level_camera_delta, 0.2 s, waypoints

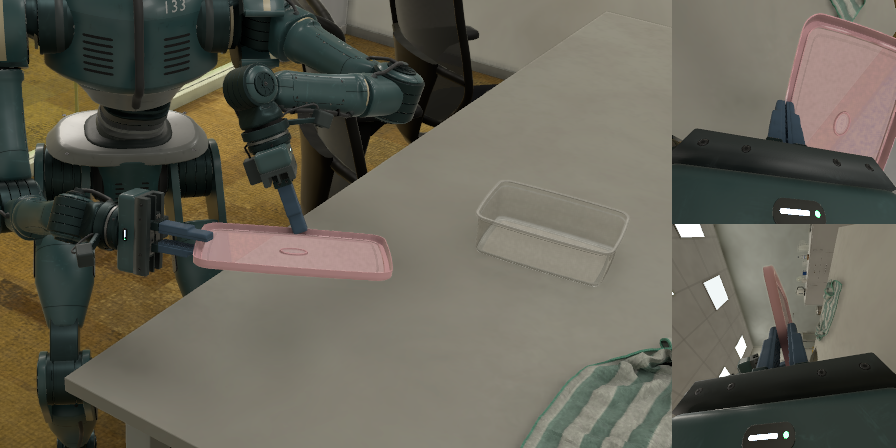R -118 729 1214, 93 -10 -37, 1 97 -23, 12. L 11 742 1310, 40 87 -28, -1 -30 -95, 0. Camera 959, 4 49 87, 100 -9 0

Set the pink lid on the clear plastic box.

R500499501500501500496 L499500500500500499499
